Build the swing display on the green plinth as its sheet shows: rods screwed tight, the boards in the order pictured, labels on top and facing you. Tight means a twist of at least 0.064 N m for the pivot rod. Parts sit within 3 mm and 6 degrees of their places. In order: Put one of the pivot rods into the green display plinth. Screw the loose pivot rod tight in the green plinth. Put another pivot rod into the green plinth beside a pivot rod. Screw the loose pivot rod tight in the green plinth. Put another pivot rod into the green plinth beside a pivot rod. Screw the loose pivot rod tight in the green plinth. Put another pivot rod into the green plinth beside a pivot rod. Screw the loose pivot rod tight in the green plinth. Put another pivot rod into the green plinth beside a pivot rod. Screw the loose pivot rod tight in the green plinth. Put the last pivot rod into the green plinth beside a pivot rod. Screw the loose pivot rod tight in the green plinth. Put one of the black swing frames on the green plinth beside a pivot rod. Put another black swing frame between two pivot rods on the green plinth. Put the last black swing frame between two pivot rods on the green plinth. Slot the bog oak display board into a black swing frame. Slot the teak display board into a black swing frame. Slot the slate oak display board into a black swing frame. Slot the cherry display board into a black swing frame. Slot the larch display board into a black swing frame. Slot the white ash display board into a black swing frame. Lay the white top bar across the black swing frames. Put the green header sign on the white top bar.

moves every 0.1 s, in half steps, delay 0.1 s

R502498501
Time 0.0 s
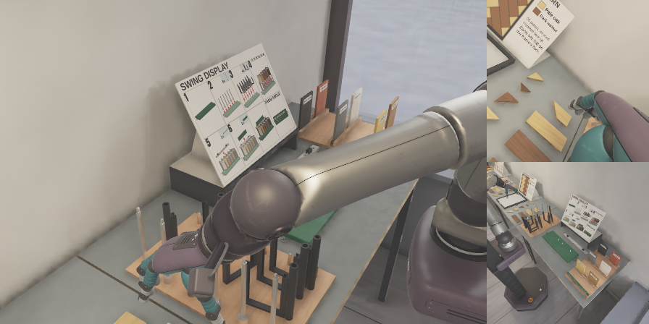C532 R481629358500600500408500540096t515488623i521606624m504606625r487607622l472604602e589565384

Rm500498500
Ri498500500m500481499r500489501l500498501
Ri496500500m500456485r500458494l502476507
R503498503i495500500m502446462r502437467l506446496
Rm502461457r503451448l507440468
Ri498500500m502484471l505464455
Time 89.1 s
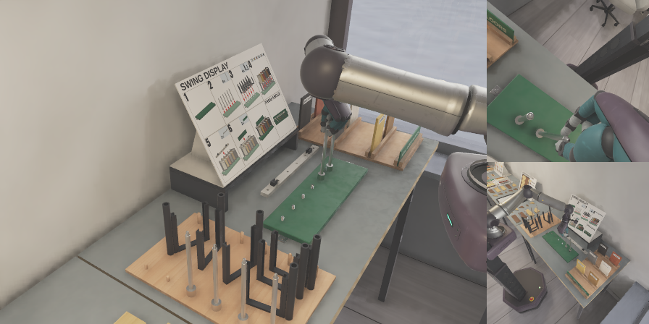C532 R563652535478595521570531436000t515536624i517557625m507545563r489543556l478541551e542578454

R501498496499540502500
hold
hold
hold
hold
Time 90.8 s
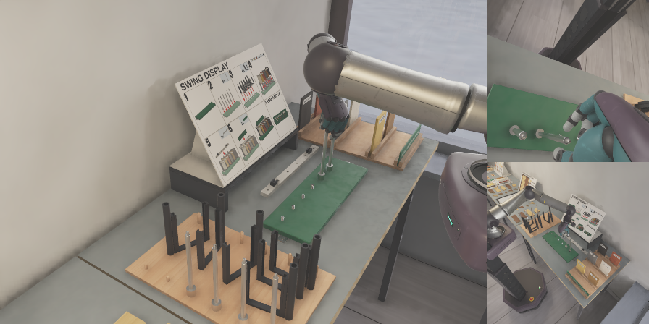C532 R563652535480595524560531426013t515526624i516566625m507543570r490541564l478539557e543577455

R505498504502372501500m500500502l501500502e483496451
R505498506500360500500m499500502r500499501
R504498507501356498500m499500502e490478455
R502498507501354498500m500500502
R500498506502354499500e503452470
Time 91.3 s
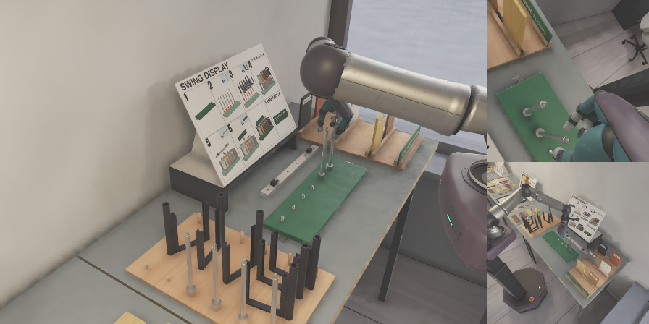C532 R563652535468595499595532502013t515526624i516566625m506543573r490540566l479539559e541573446

R498498506502354501500
R496498505502354501500e523424499
R494498505502354501500
R494500505502354499500
R493498502504354501500e569396550
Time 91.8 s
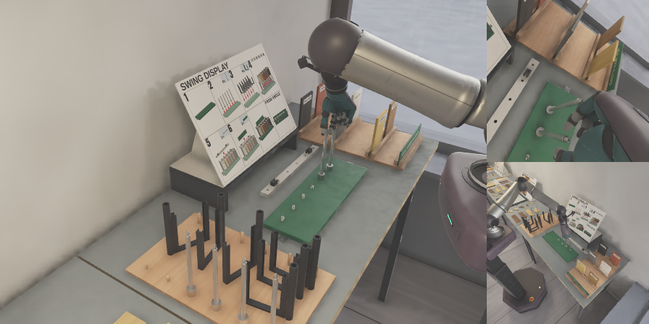C532 R563652536484595472546532583013t515526624i516566625m507543574r490540566l479539560e546557447

R494498500504354501500
R494496498504354501500
R492496498502354501500e588430574
R492496498502354501500e581450572
R493496496502354501500e570470567
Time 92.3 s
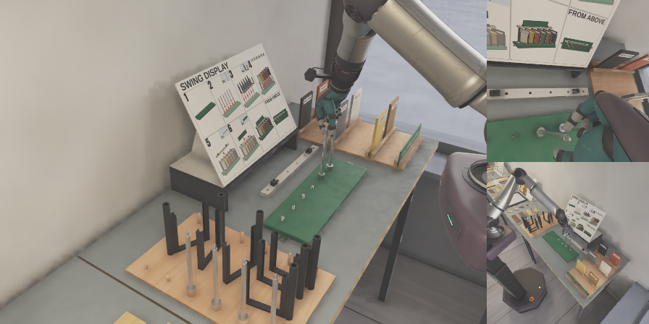C532 R562652536516595472453532582013t515526624i516566625m507543574r490540566l479539560e563540461

R496496493501354502500e561484562
R498496491501354502500
R501498490501354502500
R501498490501354502500t500502500i500498500e529514544
R503498490499354502500t500507499i500493499m500500499r500501499l500500499e517518534
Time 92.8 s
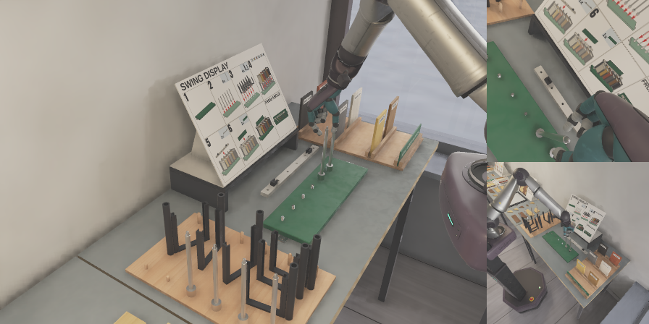C532 R562652535531595500405531502013t515527624i516566625m507543574r490540566l479539560e574538472

R505498491500362500500t500504500i500495500m500500501r500501500l500499500
R507500492500380500500t500503500i500496500m500500501r500500501l500500501
R506500493500410500500t500502501i500496501l500500501
R506500495500448500500t500503500i500495500
R502498499500488500500t500504500i501494500
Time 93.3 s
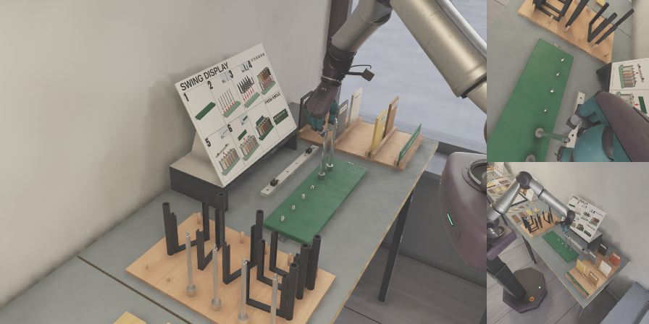C532 R562652535520595524436531429004t515532624i516559626m507543575r490540566l478539560e575541476

R502498501498532499500t500505500i500499499
R499498502498570499500t500502500i501496499e495496490
R499500504500606500500t501507497i502490496m500500498r500500498l501500498
R498500506500628500500t502512495i503483494m500500497r500500497
R500498506500640500500t502514495i503483494m500500497r500500497l501500497e483484468
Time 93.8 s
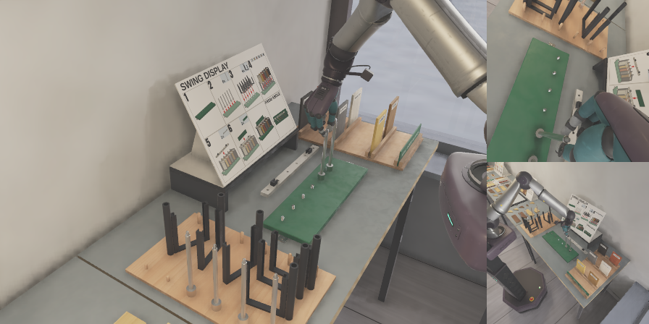C532 R562652535527595514416531455000t515535624i517557625m507543574r490540565l479539559e575540474

R502496507500644500500i502484494m500500497r500500497
R504498507500646500500t503515495m500500497r500500497l501501497
R507498506502646501500m500500497r500500497e456498445
R508498507502646501500i503485494m500500497r500500497l500500498e444508437
R511498505501646498500t505515495m500500497r500501497l500500498e431524431
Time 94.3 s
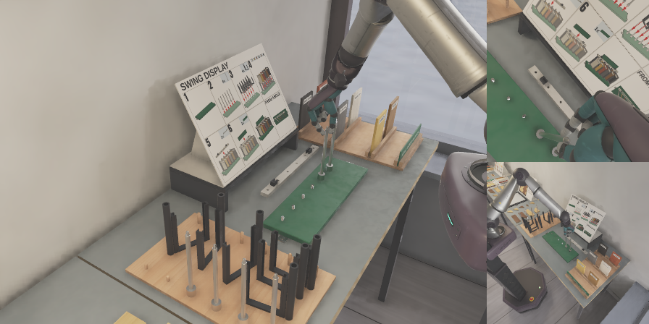C532 R562652536526595484418531548000t514535624i516556625m507544569r490540561l479540555e568538465

R511498503501646498500e420540426
R513498500501646498500m500500497r500501498l500501498e411560421
R511498497501646498500e407580420
R512498495501646498500e410598425
R510498495501646498500m500501498r500501499l500501499e419610436
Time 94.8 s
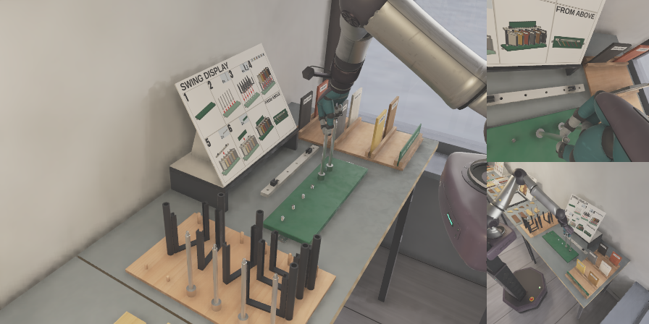C532 R563652536499595469500531595000t515535624i517556626m507544564r490541557l478541552e551550451

R511498493499646498500e433612451
R509500492498646499500e449606468
R507500492498646499500t504515495r499501499e466594488
R507498490500646500500e479578506
R505498489498646499500e491562522
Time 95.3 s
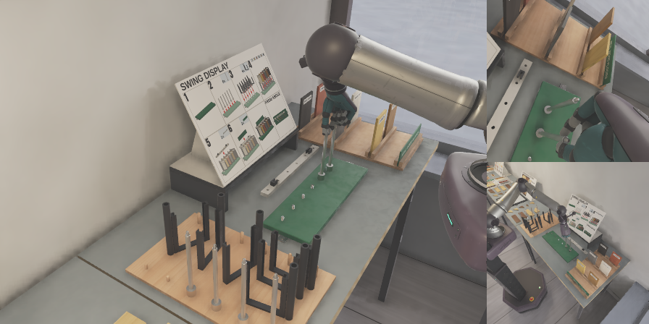C532 R563652536473595484581532549000t515535624i517556626m507545563r490542556l478541551e541570444

R503498490498646499500e500546535
R501498490498646499500e507532546
R498498491498646499500e512520550
R498498491498638499500t506515495e516514553
R498498493498620501500e516506544
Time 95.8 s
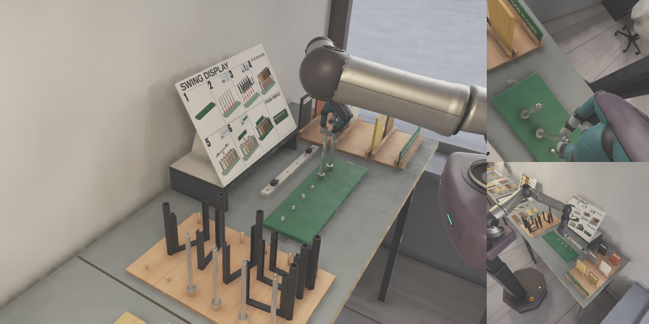C532 R563652535473595515584531456000t513535624i518555625m507545563r490542556l478542551e542578452

R497498495499592502500
R499498496499554502500t510515495i501487495
hold
R501498498
Rt512516495
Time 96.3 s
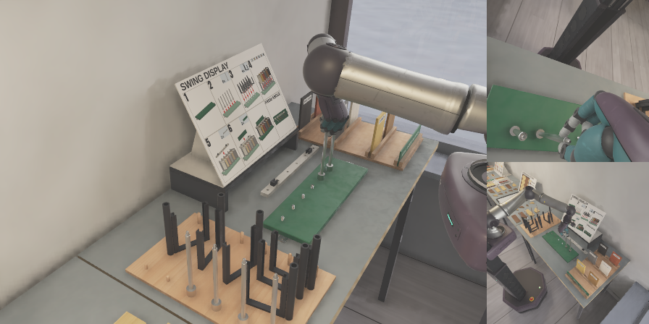C532 R563652535483595526552531421000t512535624i518555625m507545563r490542556l478542551e543578457

hold
Rt509513496i501490496
Rt497503499i500496499
Rt490491502i500502500
Rt490490502i500504500
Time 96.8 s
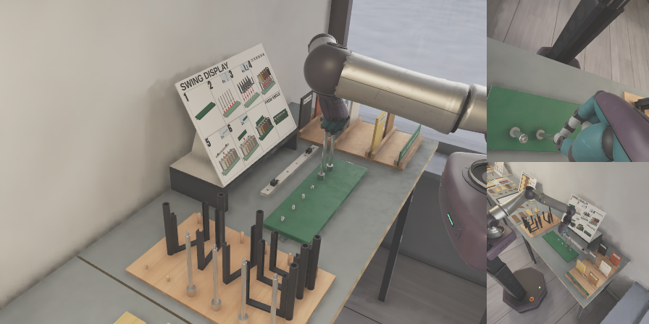C532 R563652535483595526552531420000t522541622i517554625m507545563r490542556l478542551e543578457

Rt491489501i500506500
Rt494483500i499517500m500500502r500498503l500499503
Rt499487500i498518500m500499506r500498506
Rt501493500i498510500m500501507r500500505l501497504
Rt502500500i499501500m500500506r500500503l501498503
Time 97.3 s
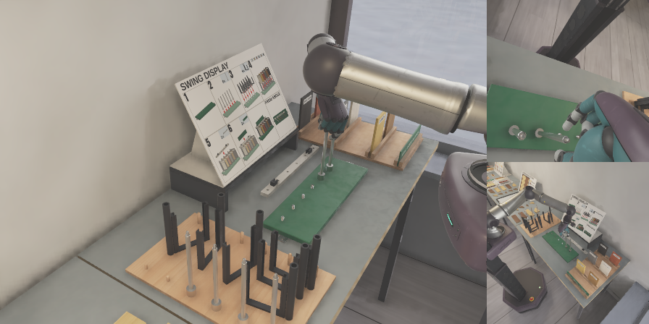C532 R562652535483595526552531421023t513521624i516573625m507544567r490540560l478540554e543578457

Rm500500505r500500502l501499503
Rm500499504r500500502
R502498499501492498500r500500502l501500502
R502498499500482494500r500500502
R502500499502462488500l500500501
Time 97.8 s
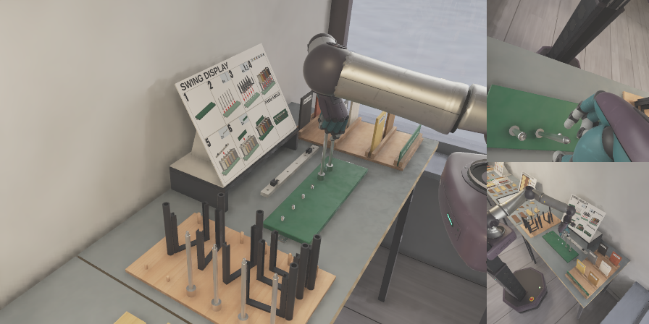C532 R563652535483595526554531422021t514522624i515572625m507544574r490541564l479539558e543578456

R500500500503442482500r500500501l500500501e483522466
R500502500504424478500r500499501
R500502500507414475500
R502502499512408474500e472534412
R502502499518404474500
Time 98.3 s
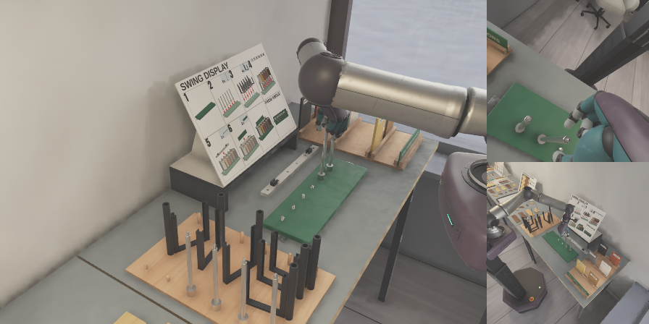C532 R563653535485597521586523455021t514522624i515572625m507544574r490540566l479538559e539582446

R503504497521404477500
R501504496525404480500
R503504497526404483500e490510395
R505506497527404485500
R505506497528408492500
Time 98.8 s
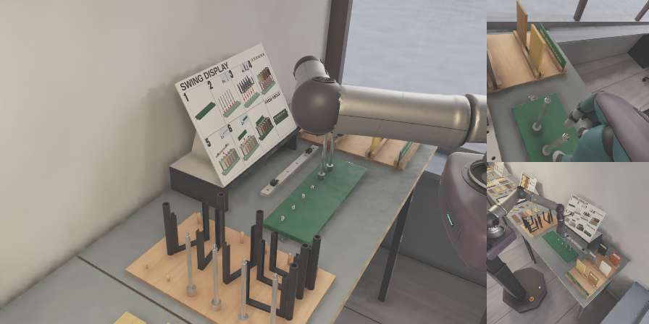C532 R562654535483596525597511523021t514522624i515572625m507544574r490540566l479538559e536585425

R505508497528414496500
R507528498523434499500
R507562498517462499500e507460525
R506592500e498514535
R504610499
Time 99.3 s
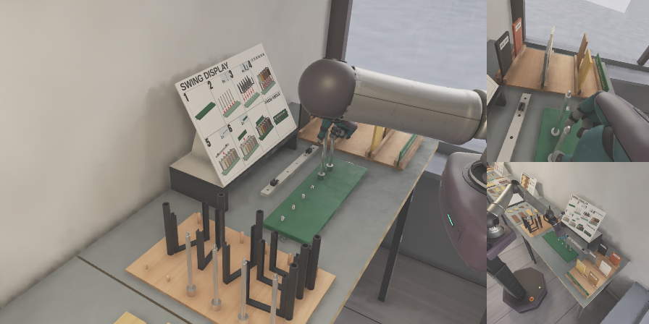C532 R563660535473592528574501567021t514522624i515572625m507544574r490540566l479538559e537574424

R502608499
R502596499500500500500
R502576499
R502558499
R502538499e498526508
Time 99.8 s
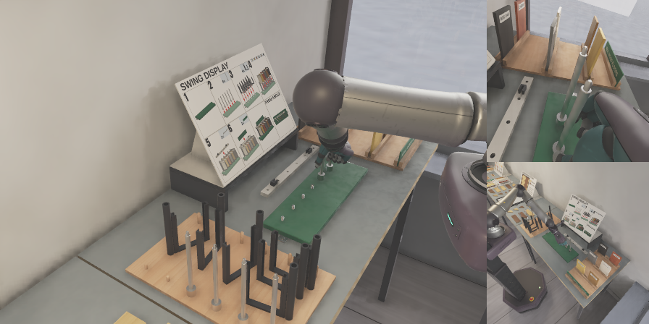C532 R563680535474592529574500567021t514522624i515572625m507544574r490540566l479538559e536583431

hold
hold
hold
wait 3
R504500501
R503500503
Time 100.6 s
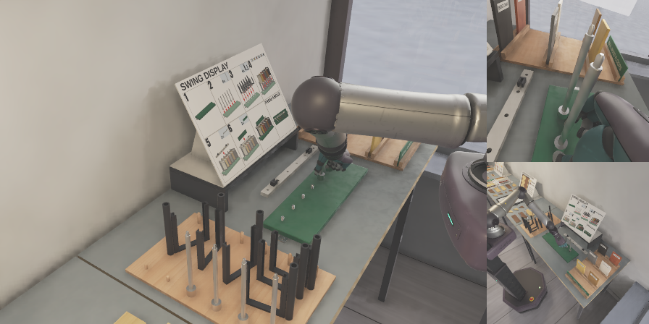C532 R563683535474592529574500567021t514522624i515572625m507544574r490540566l479538559e536585432

hold
hold
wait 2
R501506498
R501514498
R501520498
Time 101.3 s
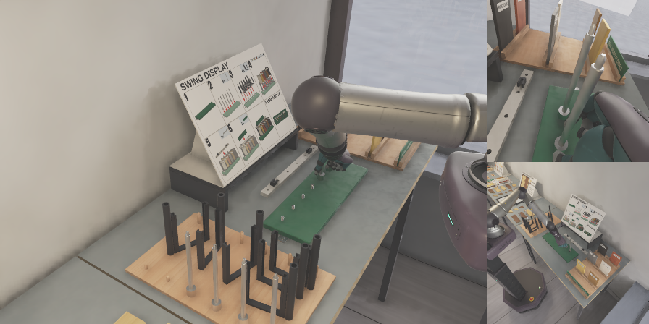C532 R563684535474592529574500567021t514522624i515572625m507544574r490540566l479538559e536586432

R502524499
R502522499
R504520499
R502514499
hold
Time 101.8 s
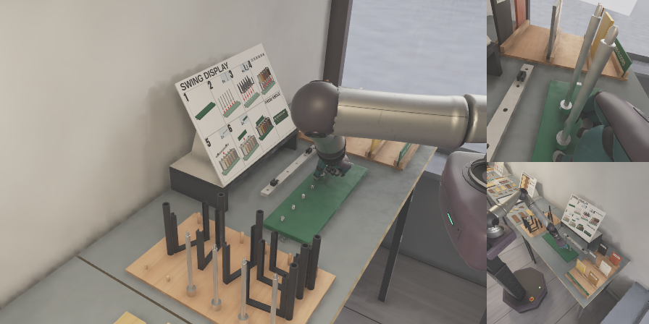C532 R563689535474592529574500567021t514522624i515572625m507544574r490540566l479538559e536588434

R502502501
Rt501504500i500496500
hold
Rt500504500i499496500
Rt500503500i499496500
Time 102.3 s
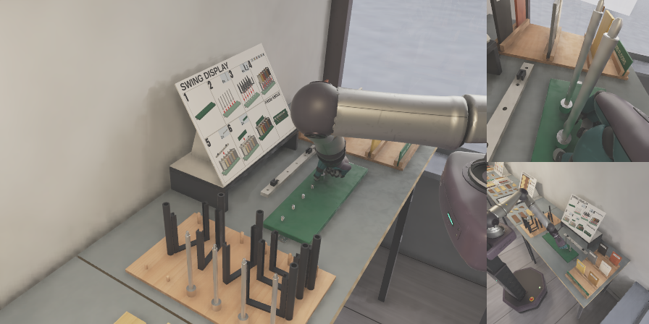C532 R563689535474592529574500567015t515526624i515568625m507544574r490540566l479538559e536588434

Rt500503500i500495500
Rt500503500i500495500
Rt500504500i501495500
hold
Rt500501500i500500499
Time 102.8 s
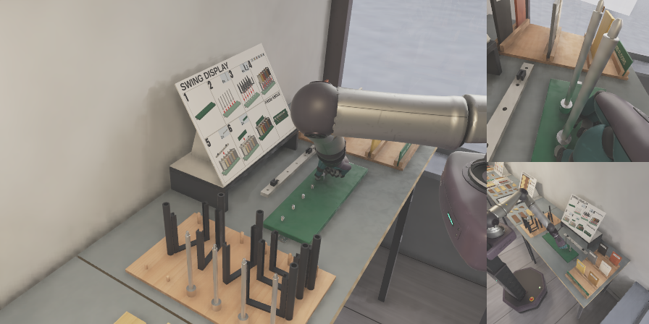C532 R563689535474592529574500567009t515530624i515563625m507544574r490540566l479538559e536588434

Rt501506498i501491497r500500499l500501500
Rt501514496i502483495m500500497r500500497l501501498
Rt502520493i504478492
Rm500500497r500500497l501500497
Rt502520493m500500497r500500497
Rm500500497l500500498
Rm500500497r500500497l500500498
Ri502479492m500500497l500501498
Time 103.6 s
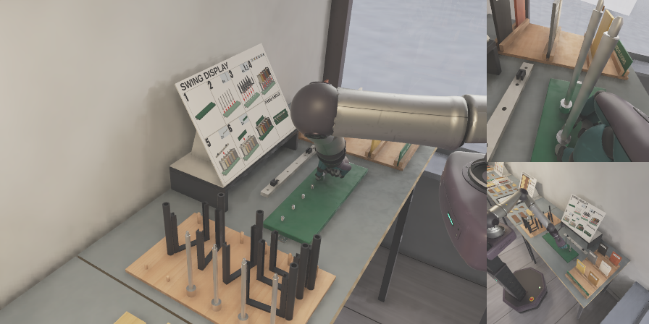C532 R563689535474592529574500567006t515531624i517561625m507544568r490540561l479539555e536589434

Rm500500497r500501497l500501498
hold
Rt503520493m500500497r500501498l500501498
hold
hold
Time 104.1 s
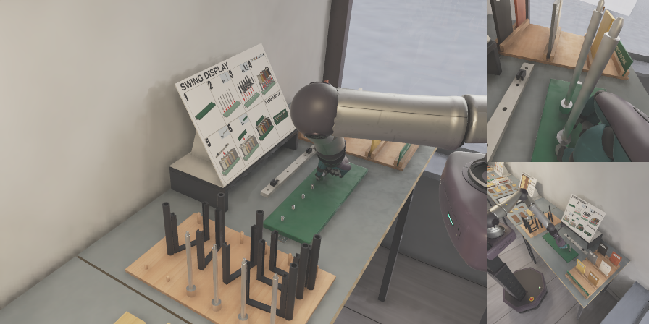C532 R563689535474592529574500567006t515531624i515561625m507544564r490541557l478541552e536589434

R501498498499504502500m500501499r500501499l500501499
R501498498499510502500e497528476
R501498498500520500500
R501498498500528500500r500502499
R499498498500538500500
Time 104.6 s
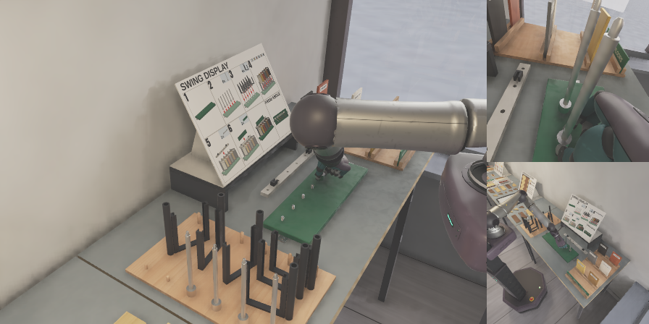C532 R563689535476592531580500561006t514532624i515561625m507545563r490542556l478542551e536597427

R499498498500544500500
R501498498500548500500
R501498498500548500500t507519494
R501498498500548500500
R501498498500548500500
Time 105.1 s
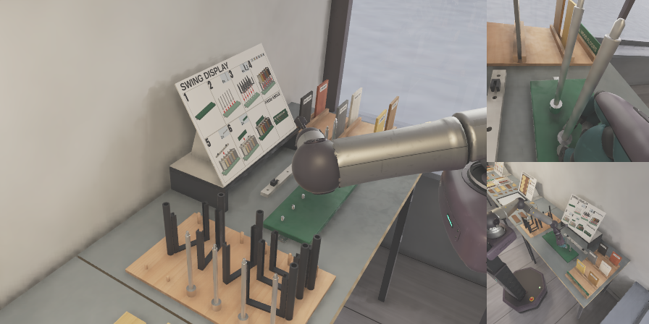C532 R562689535487592537594500533006t512532624i515561625m507545563r490543556l478542551e538612422

R498498499500548500500
R498498499500548500500
R498498499500548500500
R499498498498548499500t511520493e508514544
R498498499500544500500
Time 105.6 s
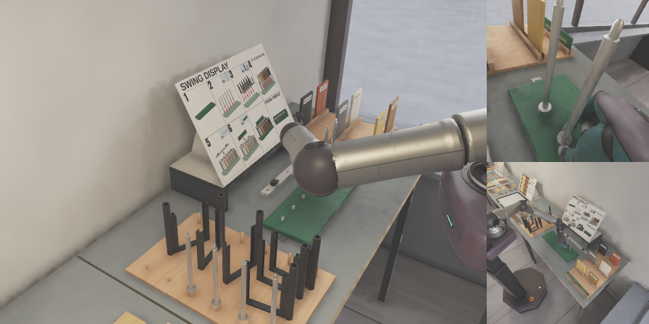C532 R562689535500592539600500500006t511532623i515561625m507545563r490543556l478542551e539615428

R499498504500540500500
R499498504499532502500
R501498504499522502500
R501498504499514502500t513519494i503480492
R503498505500506500500
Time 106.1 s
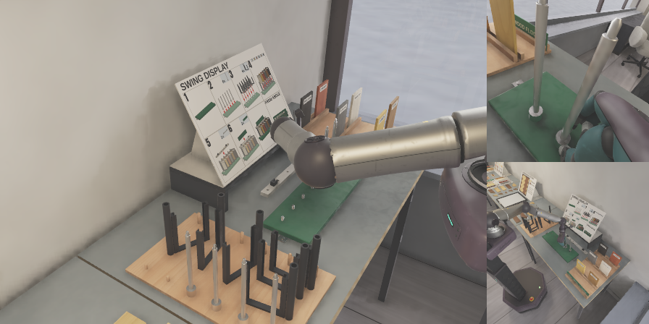C532 R562689534508592538598500479005t510533623i515561625m507545563r490543556l478542551e540616435

hold
R503498505t515519494
hold
hold
R502500501
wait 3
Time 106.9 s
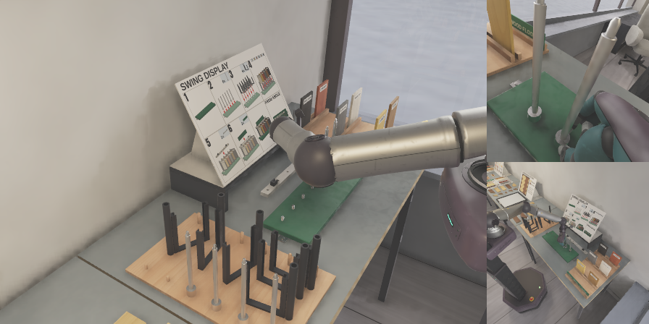C532 R562689534509592538598500478005t511533623i515561625m507545563r490543556l478542551e540616435

hold
Rt511513496i502486495
Rt503504499i500496499
Rt500499500i500501500
Rt500497500i499503500
Rt501495500i499506499m500500501
Rt504489501i500511500m500500502r500499502l500500503
Rt504490501i500508500m499499507r500498506l501498505
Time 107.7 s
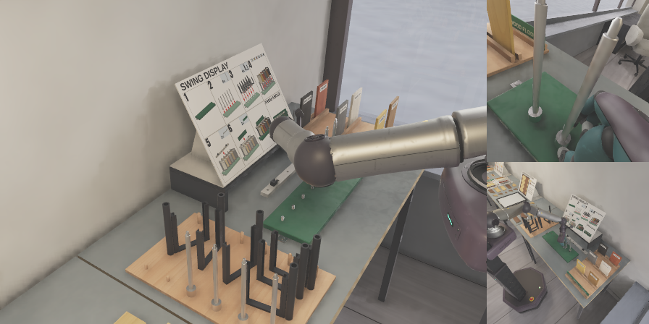C532 R562689535509592538597500478016t511526623i515568625m507545564r490543556l478542551e540616435

Rt503496501i500504500r500498504l501497506
Rm500500506r500498506l500499503
Rm500500505r500499505l500500502
Rm500499504l500500502
Rt501500500i500499500m500500502l501499503
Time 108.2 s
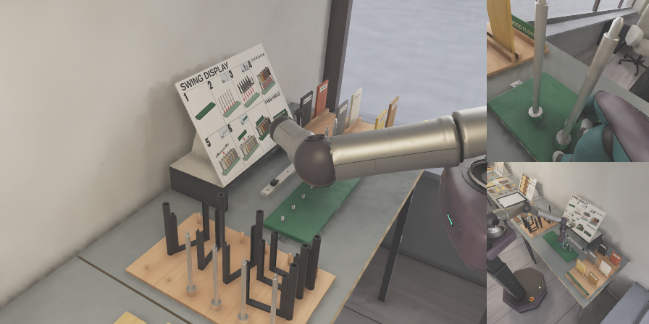C532 R562689535509592538598500478021t514522624i515573625m506543573r490540565l478540558e540616435

Rm500500501r500500501l500500501
Rl500500501
hold
R502490501
R503476503
R503448503
R501418502
R500392500e486446485
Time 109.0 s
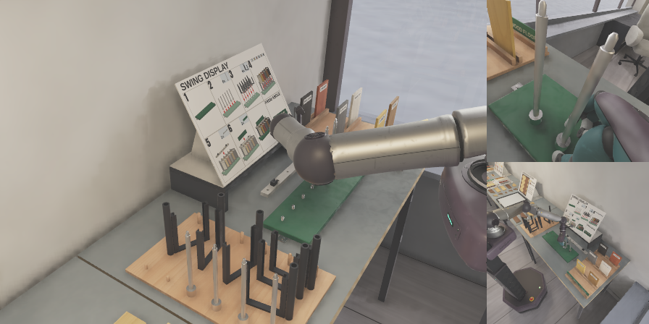C532 R562685535509592538598500478021t515522624i515572625m506543574r490540566l478539560e539612435

R501372498e486438485
R502362499e488436486
R502356499
R502356499
R501356498
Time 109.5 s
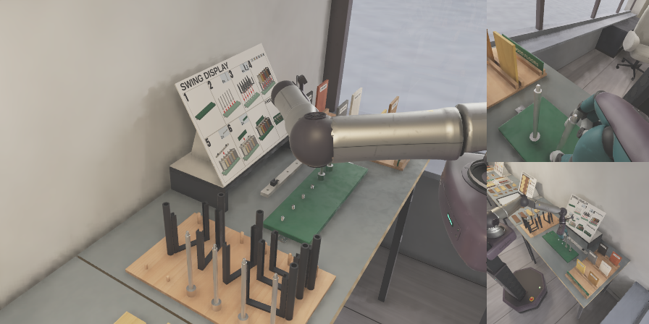C532 R562658535508592538598500478021t515522624i515572625m506543574r490540566l478539560e536598431

R488370478e496438478
R465394450t500501500
R444424421500498500500t500505500i500496500
R431448404500494500500
R436468412498484499500t500504500i500495500
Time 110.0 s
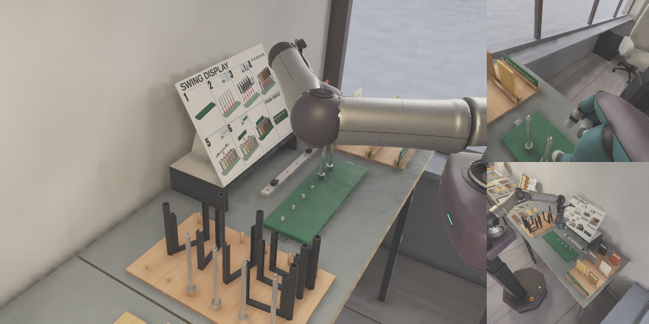C532 R556635527508592538598500478017t515524624i515570625m506543574r490540566l478539560e535587421

R452482429494470500500t500503499e508484417
R465488448491460502500t500510498i501490498m500500498r500500498l501500498e510488424
R471492458489454501500t500504499i501495499m500501500r499500500l501500500e513484429
R470492460489452501500t501509498i502491498m500500498r500500498l500500498
R468494459487452500500t500495501i499505501m500500502r500500501l500500501
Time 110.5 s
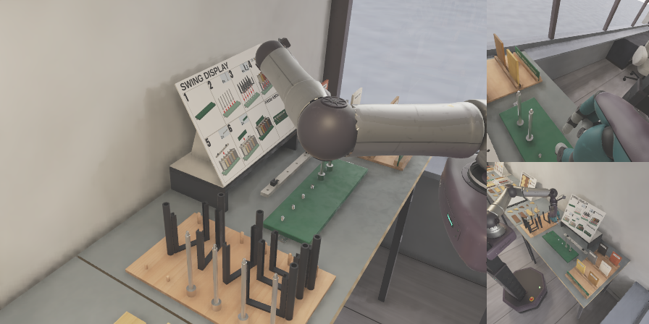C532 R546632513499594535600501501005t515533623i516561624m506544573r490540565l479539559e537583405

R466492459487452500500
R465492456487452500500t499493502
R463494456488452498500
R462494453488452498500
R457494448489452497500
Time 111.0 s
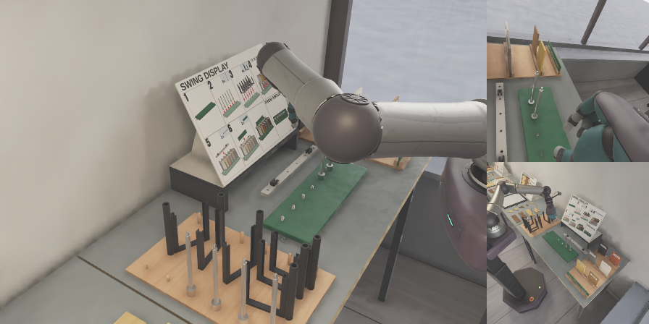C532 R538631504489596524594502535012t515527625i515566625m507544575r490540566l479539560e542576393

R450494437489452497500e529476444
R444494429489452497500
R439494423491452495500
R437494423491452495500
R440496422492452493500
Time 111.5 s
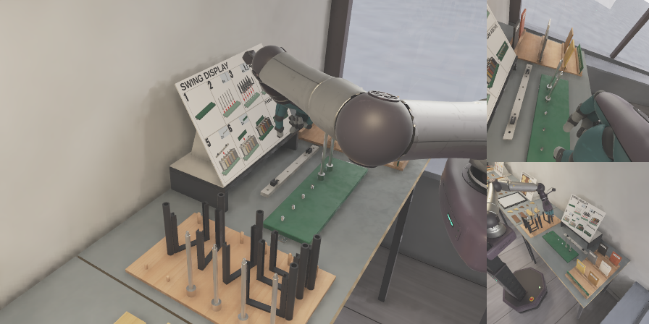C532 R526630490486598512577503564012t515527625i515566625m507544575r490540566l479539560e549570381

R440496422493452494500
R440496422494452492500
R440496422498450493500e537490455
R440496420498450493500e538488455
R442498420500450494500e538492457
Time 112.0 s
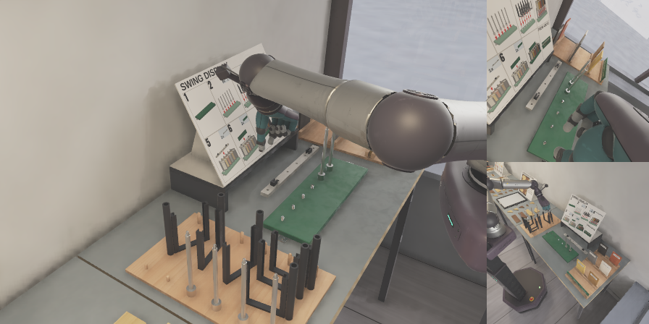C532 R513629473488599504550503586012t515527625i515566625m507544575r490540566l479539560e556566371

R442498420500452494500e537490461
R449500426502452494500e536490465
R455498434501450496500e534486470
R463500443503450497500
R469500451503450497500
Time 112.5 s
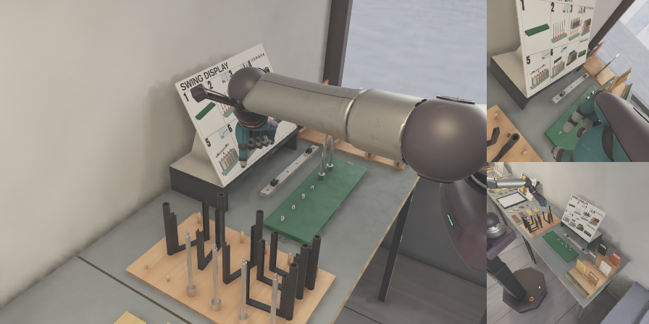C532 R502629458492600501518501598012t515527625i515566625m507544575r490540566l479539560e564564364

R472500454503452497500
R473500458503452497500
R475500459505452497500
R476500462505450497500
R476500462505450497500
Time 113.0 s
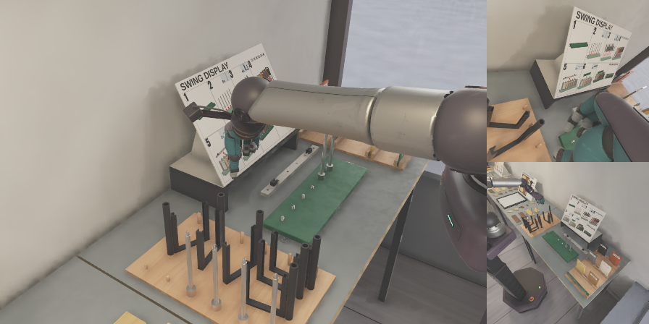C532 R496629448495600501483498599012t515527625i515566625m507544575r490540566l479539560e570558362

R475502463506450495500
R471502458504454495500
R465502450504458495500
R452506431503468497500e507506492
R438514413e498538479
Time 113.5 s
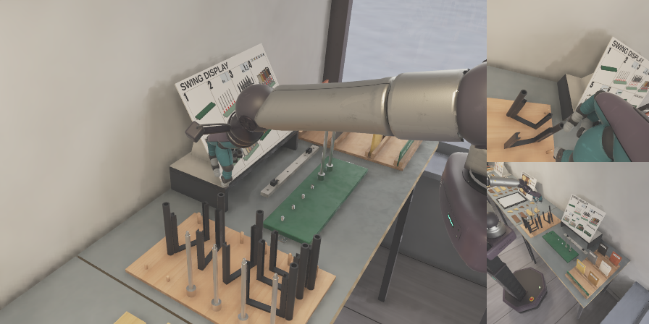C532 R489630439498600503452496587012t515527625i515566625m507544575r490540566l479539560e573552363

R432528407e490564472
R435544412e485572475
R452552436e482566482
R474550463
R492536485
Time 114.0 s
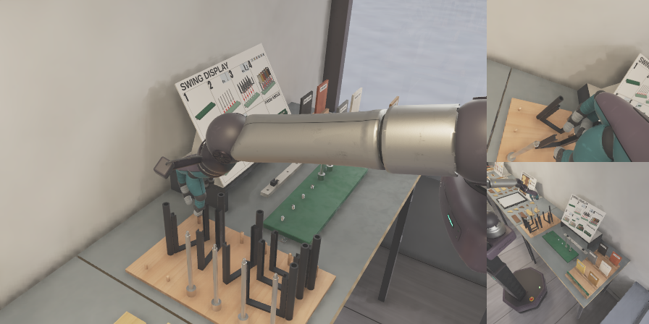C532 R477637423498600504447495585012t515527625i515566625m507544575r490540566l479539560e570564358

hold
hold
hold
hold
R501506504
R498516508
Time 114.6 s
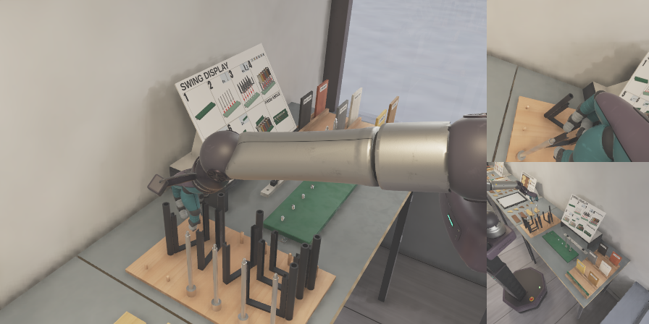C532 R476641421498600504447496585012t515527625i515566625m507544575r490540566l479539560e569566358

R498534508498500501500
R498546508
R498552506
R501550504
R501540502
